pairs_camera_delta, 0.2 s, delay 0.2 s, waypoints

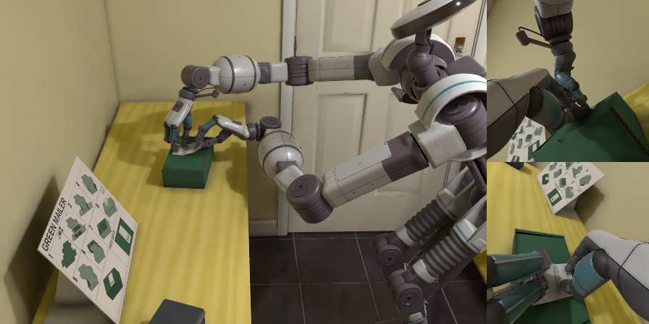R -230 -62 2025, 0 86 51, -65 39 -65, 8, tips 21 38 153, 23 78 155, 9 54 92. L -151 -72 2018, -80 59 9, 56 68 47, 0, tips 22 -50 153, 29 -65 154, 6 -68 154. Base. Camera 1902, -1 -85 -52

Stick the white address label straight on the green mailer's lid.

R: position x=+1 y=+8 z=+6 rotation rx=-0.1 ry=+0.7 rz=-0.2 grip=+2 thumb thumb_x=+1 thumb_y=-2 thumb_z=-1 index index_x=+0 index_y=+1 index_z=+0 middle middle_x=+0 middle_y=+0 middle_z=+0 | L: position x=-1 y=+1 z=+0 rotation rx=+0.2 ry=+0.3 rz=+0.2 thumb thumb_x=+1 thumb_y=-7 thumb_z=-2 index index_x=+0 index_y=+7 index_z=-3 middle middle_x=+0 middle_y=+5 middle_z=-2 | base forward=+0 left=+0 turn_left=+0.0
